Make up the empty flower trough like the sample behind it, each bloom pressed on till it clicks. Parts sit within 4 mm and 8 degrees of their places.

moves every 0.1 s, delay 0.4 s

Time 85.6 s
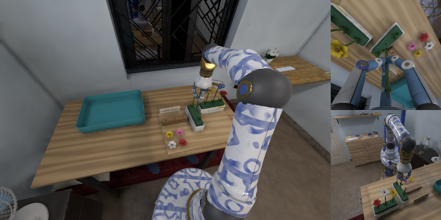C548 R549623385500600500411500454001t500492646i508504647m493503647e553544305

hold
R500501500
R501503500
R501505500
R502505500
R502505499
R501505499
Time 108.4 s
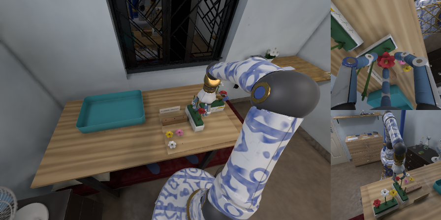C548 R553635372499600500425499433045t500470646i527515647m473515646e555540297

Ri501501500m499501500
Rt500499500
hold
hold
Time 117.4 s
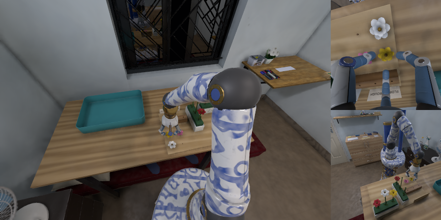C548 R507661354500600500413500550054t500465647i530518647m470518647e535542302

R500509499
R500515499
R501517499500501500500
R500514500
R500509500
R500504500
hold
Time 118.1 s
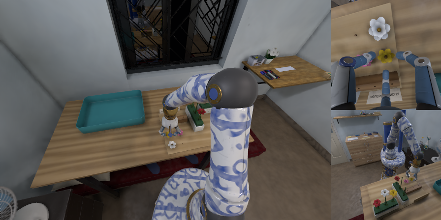C548 R507665354500600500413500550054t500465647i530518647m470518647e534543304

hold
Rt500505500i495497500m505497500
hold
Rt500505500i495497500
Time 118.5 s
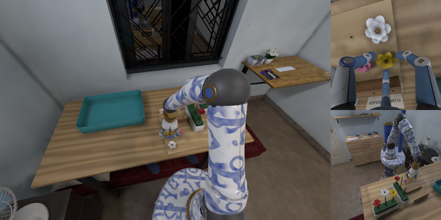C548 R507669354500600500414500550054t500465647i530518647m470518647e534545307

Rt500503499i496498499m503498499
Rt500506498i493495497m507496497
Rt500508497i490494496m510494496
hold
hold
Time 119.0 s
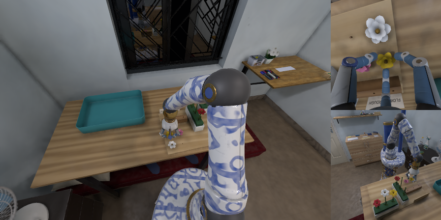C548 R507669354500600500414500550044t500470647i526515647m474515647e534545307

R500492500
R500484500
R500474499
R500467499
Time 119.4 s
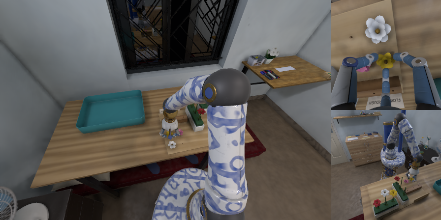C548 R507669354500600500414500550040t500472646i524514646m475514646e534545307

R500463500
R500463500
R500464501
R501466501
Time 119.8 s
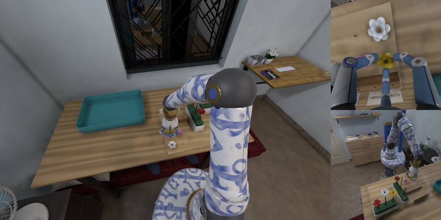C548 R507663354500600500414500550039t500472646i523514646m476514646e535542303

R504468504
R506469507500499500500
R510471512500496500500
R515472517500494500500
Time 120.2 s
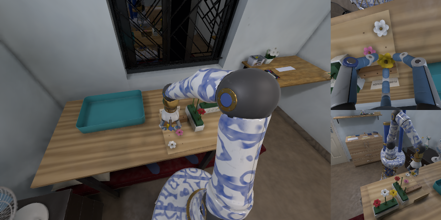C548 R507647354500600500414500550038t500472646i523513646m476514646e536537294

R521475524499491500500
R527477530500488500500
R531481536500486500500
R534483538500486500500
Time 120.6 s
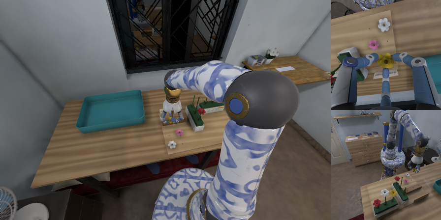C548 R510634357500600501412500548038t500472646i523513646m476514646e538535289

R535484540500486500500
R535484539501486500500
R533485538501487499500
R532486537501487499500
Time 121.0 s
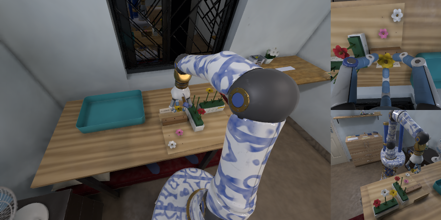C548 R520624369500600500406500533038t500472646i523513646m476514646e541537294

R529490533501487500500
R525494527500489500500
R517502520500493499500m506495498
R510508513
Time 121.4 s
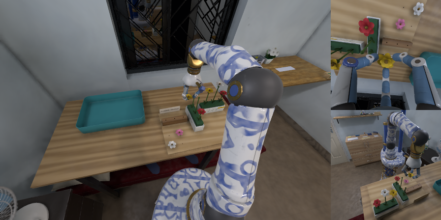C548 R535617385499600500401500514038t500472646i523513646m476514645e547544305

R504506506501500500500
hold
R500500500
hold
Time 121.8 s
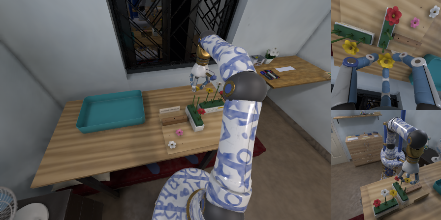C548 R546615397500600499400500498038t500472646i523513646m476513646e551553316

hold
hold
hold
R500502499
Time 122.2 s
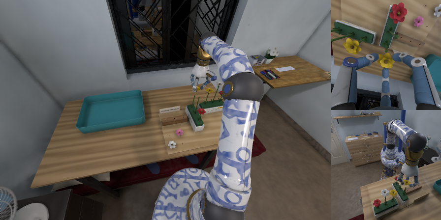C548 R547616398500600500400500498038t500472646i522513646m476513646e551554317

R500505499
R500508499
R501510499
R501510499i494496498m508496497
R500509499
R499507499
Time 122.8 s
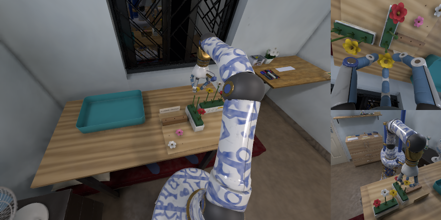C548 R547617398500600500400500498038t500472646i522513646m476513646e551553317

R500506500
R500504501
R499504501
R499503501
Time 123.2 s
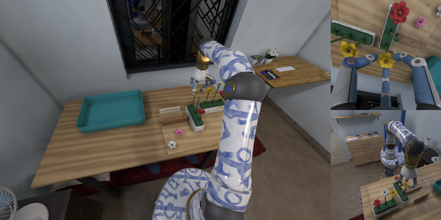C548 R547622398500600500400500498039t500472646i523513646m476514646e552553316

R500503501
hold
hold
hold
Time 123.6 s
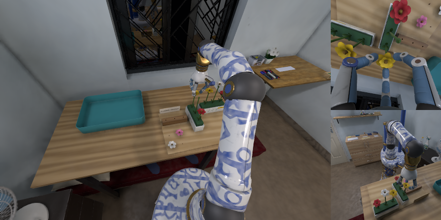C548 R547624398500600500400500498040t500472646i524514646m475514646e552554317

R500501499t500505499i493496497m506495498
R501502498t500503499i495497498m504497499
Rt500501500i498499500m502499500
Rt500500499i501500500m500501500
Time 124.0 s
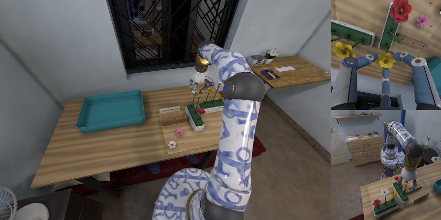C548 R547625398500600500400500498040t500472646i524514646m475514646e552554317

R500500500t500499500i501501500m499501500
Rt500499500i501501500
Rt500498500i502501500m498501500
Rt500498500
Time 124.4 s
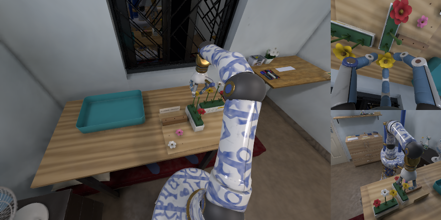C548 R547625398500600500400500498042t500470646i525514647m474514647e552554317

Ri503502500
Rt500499500m499501500
Rt500499500m499501500
Rm499501500
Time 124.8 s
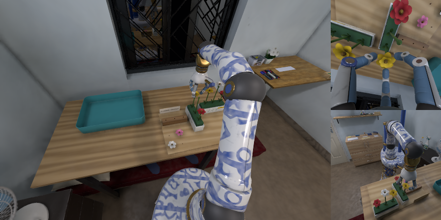C548 R547625398500600500400500498046t500468646i527515647m473515647e552554317

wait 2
R500495499
R500490499
R500487500
R500488500
R500492500
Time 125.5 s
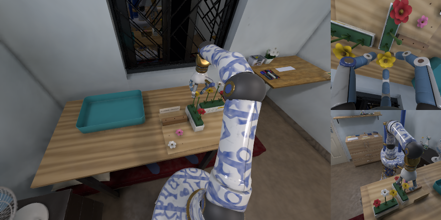C548 R547625398500600500400500498051t500467646i529517647m471517647e552554317

hold
hold
Rt500502501i497498500m503498500
Rt500507501i492495500m507496500
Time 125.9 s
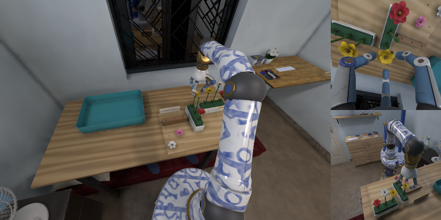C548 R547621398500600500400500498051t500467646i529517647m471517647e552553316

Rt500512500i489494500m511494500
Rt500513500i489494500m511494500
Rt500513500i489493500m511494500
Rt500507499i494496499m506496499
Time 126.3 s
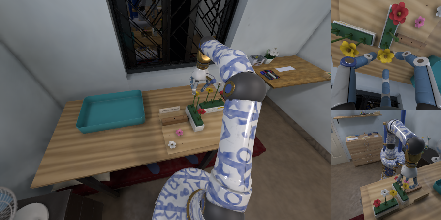C548 R547620398500600500400500498048t500468647i528516647m472516647e552553316

Rt500505498i493496497m506496497
Rt500503500i497499500m502499500
Rt500500501i499500500m501500500
Rt500503499i496498498m504498498
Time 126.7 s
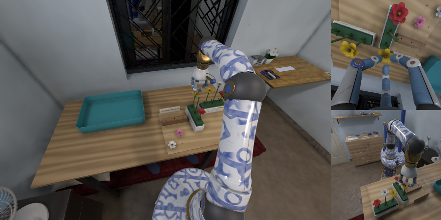C548 R547620398500600500400500498018t500484647i515509647m485509647e552553316

Rt500502500i499499500m501499500
Rt500501500i499499500
Rt500503499i497498499m503498499
Rt500501500i500500501m500500501
R500500500t500501500i499500500m501500500
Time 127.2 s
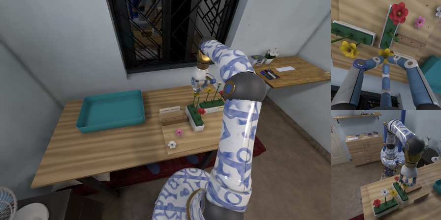C548 R547620398500600500400500498009t500487646i511506646m489507646e552553316

R500504500t500503499i496498498m504498498
R500508500t500499500i499500500m501500500
R500508500t500498501i502501501m499500501
R500506500
R500505500
R500507500i502501501
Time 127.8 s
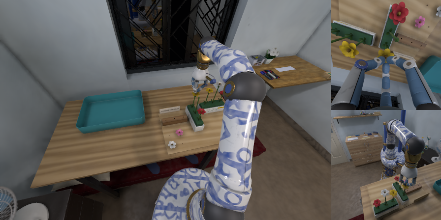C548 R547621398500600500400500498003t500491646i508505645m491505645e552553316

R500508500m498501502
R500509500t500498502i502501502
Rt500497502
Ri503501502
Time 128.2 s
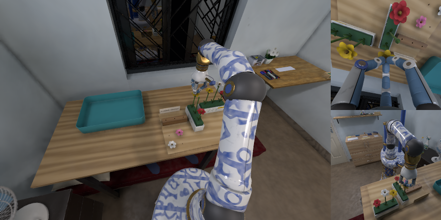C547 R547623398500600500400500498003t500490646i508505645m492505645e552553317

Ri503501502m497501502
Rt500496502
R500510501i504501502
R500511501m496501503
R500512500i504501503
R500513500t500495503
R500514501i505502503
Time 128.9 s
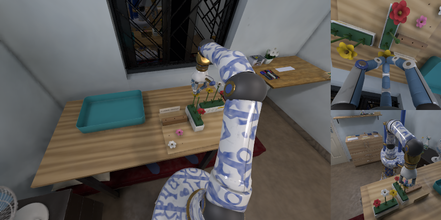C547 R547623398500600501400500498003t500490646i508505646m492505646e552553317

R500515501m495502503
hold
Rt500495502i506503503m494502503
hold
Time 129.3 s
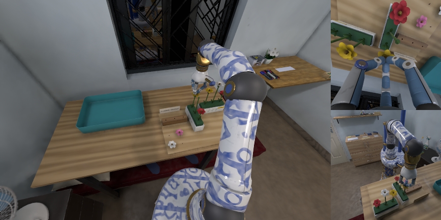C547 R547623398500600501400500498003t500490646i508504646m492505646e552553317

R500513501t500494502m494503503
R500507501498500500500t500494503i507504504m493503504
R500501501497500500500
R500499501
Rm494503503
R501501500t500499500i504502501
R501501500t500504498i500500499
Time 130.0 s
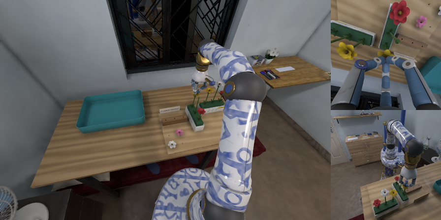C547 R547622398500600500400500498005t500489647i509505646m491504646e552553317

R500500500i496498498m498502501
Ri496498498m499501500
R500499500t500502499
R501497500i498499499m501500499
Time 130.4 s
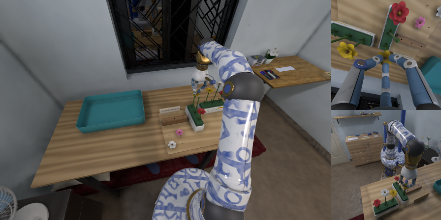C548 R547622398500600499400500498014t500485649i514508649m488506649e552554317

R500494500m502499499
R500492499m503498498
R500490499
R500490500m502499499
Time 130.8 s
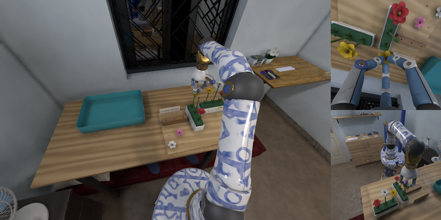C548 R547621398500600499400500498010t500489647i511506647m487507649e551554317

R500492500
R500495500
hold
hold
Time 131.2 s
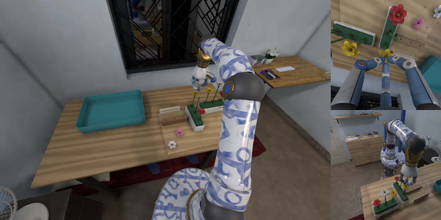C548 R547618398500600499400500498007t500489646i510506647m489506647e551554317

hold
hold
hold
hold
hold
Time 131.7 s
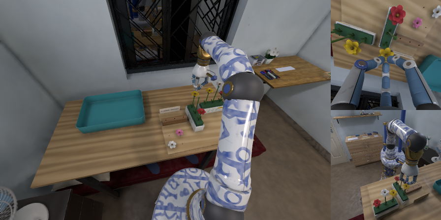C548 R547616398500600499400500498006t500489646i510506647m490506647e551554317

R497508504
R495516507501501500500
R495516507
R497511503501500500500
R499507501
R501504499
R502502498
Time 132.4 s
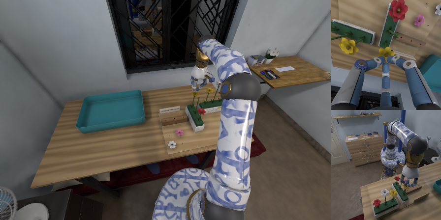C548 R546620399500600499400500499006t500489646i510506647m490506647e551555318

R502502497
R503502497
R503502497t500499501
R503502498i501500501
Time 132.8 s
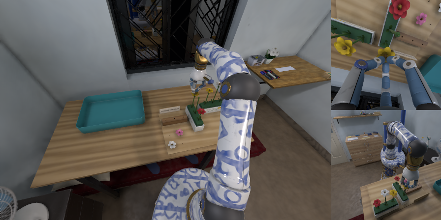C548 R546622400500600500400500499005t500489646i509505646m490506647e551555319

R502502498
R503502497i502500501
R503502497
R502501498
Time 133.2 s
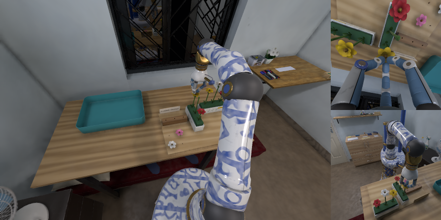C548 R546622399500600500400500499005t500490646i509506646m490506647e551554318

Rt500498501i503500501
R500500499
Ri503500501
R500499500
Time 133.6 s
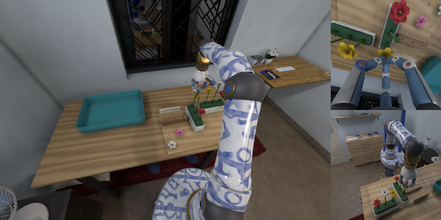C548 R547622398500600500400500499005t500490646i508506646m490506647e552553317

hold
R500499500i500501500
R500498499t500501500i499500500
R500494500t500501499
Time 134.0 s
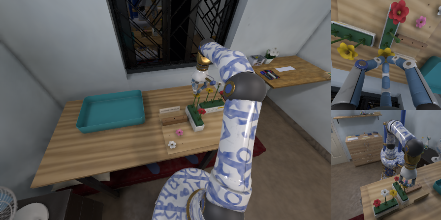C548 R547622398500600500400500499006t500489647i510505647m490506647e552553316

R500491500
R500489499
R500489500
R500491500
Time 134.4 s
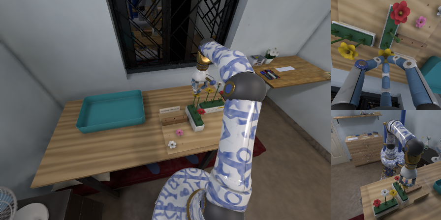C548 R547622398500600500400500499007t500488647i510506647m490506647e552553316

R500494500
hold
hold
hold
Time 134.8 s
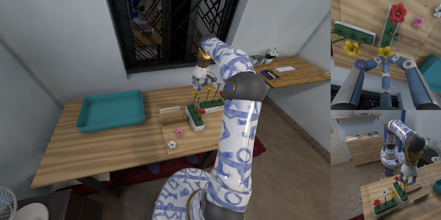C548 R547617398500600500400500499006t500489646i510505647m490506647e551553316

hold
hold
hold
hold
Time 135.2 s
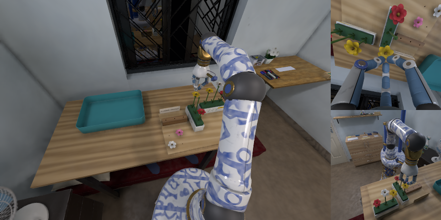C548 R547616398500600500400500499006t500489646i510505647m490506647e551553316

hold
R501509498
R502517497500500499500
R502515498
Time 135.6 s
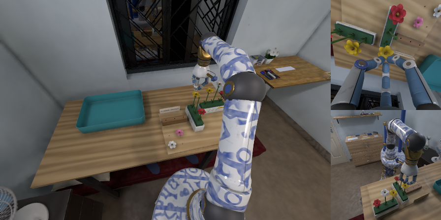C548 R547616398500600500400500499006t500489646i510505647m490506647e551553316

R501509499
R500505500
R499503502
R498502503
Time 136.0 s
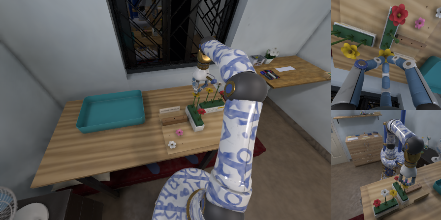C548 R548621397500600500400500499006t500489646i510505647m490506647e551552316

R498502503
R499502502
R499502502i500501500
hold
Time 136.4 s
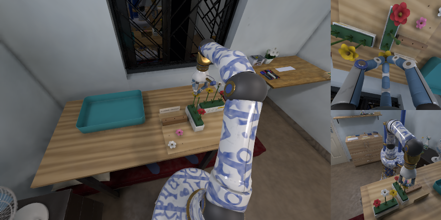C548 R548622397501600500400501499006t500489646i510505647m490505647e552553316

R500501501
R500500500
R500499500
hold
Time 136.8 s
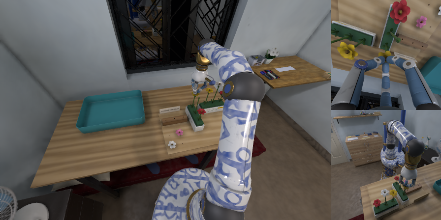C548 R547622398500600500400500499005t500489646i509505646m490505646e551553317

R500499500
R500498500
R500497500
R500494500
R500491500
R500490500
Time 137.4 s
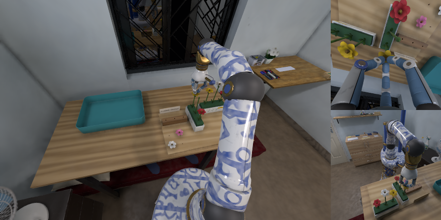C548 R547622398501600500400501499006t500489646i509506646m490506647e551554317

R500490500
R500492500
R500494500
hold
